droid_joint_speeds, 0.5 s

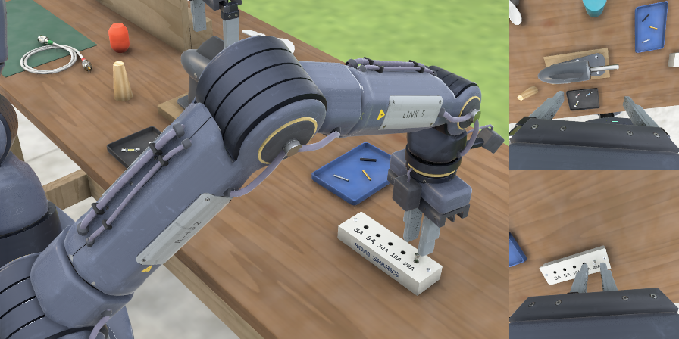R joints -3 41 3 75 -24 68 14, 561 -209 68, 0 0 -100, 0 -100 0, 22. L joints -14 16 1 86 -20 84 17, 447 199 222, 0 0 -100, 0 -100 0, 110. Torso joints 466. Camera 37 -758 744, 36 71 -60, 89 -46 -2

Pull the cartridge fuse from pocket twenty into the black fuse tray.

[0.02, 0.04, -0.01, 0.04, -0.01, -0.09, 0.01, 0.80, 0.00, 0.00, 0.00, 0.00, 0.00, 0.00, 0.00, 0.00, 0.000]
